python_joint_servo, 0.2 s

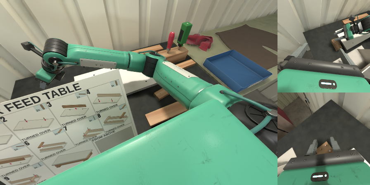R joints 71 4 -69 91 -120 68 22, 595 212 105, 29 61 -74, 86 -50 -7, 46. L joints 16 100 7 117 -65 60 -7, 513 404 294, 57 -41 -71, -58 -81 0, 110. Torso joints 547. Base. Head -25 55. Camera 120 -28 487, 52 -25 -82, -43 -91 0
right.servo_j([1.245, 0.071, -1.196, 1.584, -2.103, 1.193, 0.375])
right.gripper.move(0.046)
left.servo_j([0.271, 1.749, 0.116, 2.047, -1.136, 1.047, -0.127])
left.gripper.move(0.110)
torso.move(0.547)
base.move(0.000, 0.000, 0.000)
head.move(-0.439, 0.952)

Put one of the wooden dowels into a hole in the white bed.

right.servo_j([1.240, 0.048, -1.240, 1.583, -2.200, 1.175, 0.410])
left.servo_j([0.269, 1.750, 0.117, 2.048, -1.135, 1.046, -0.126])
